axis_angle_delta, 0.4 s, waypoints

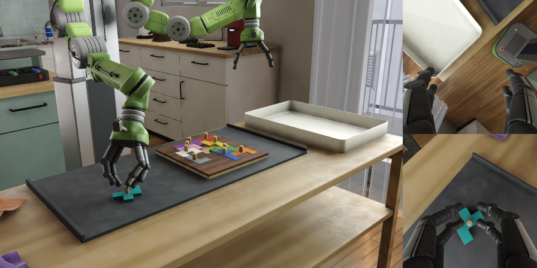R 496 -436 57, 20 -49 -85, -93 -38 0, 24, tips 18 -20 146, 18 20 146, -18 20 147, -18 -19 147. L 401 408 216, 9 -7 -99, -85 -52 -4, 126, tips 18 74 147, 18 -74 147, -18 -74 147, -18 74 147. Base. Camera 1186 -1064 484, -55 77 -32, 82 58 -2

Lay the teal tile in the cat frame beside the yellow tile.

right position: 0.0 0.0 -1.2; rotation: 0.04 -0.25 0.97 0.6; gripper: 1.3; thumb: 0.0 0.6 0.0; index: 0.0 -0.6 0.0; middle: 0.0 -0.8 0.0; ring: 0.0 0.8 0.0
left position: -0.1 0.0 0.0
base: 0.0 0.0 0.0
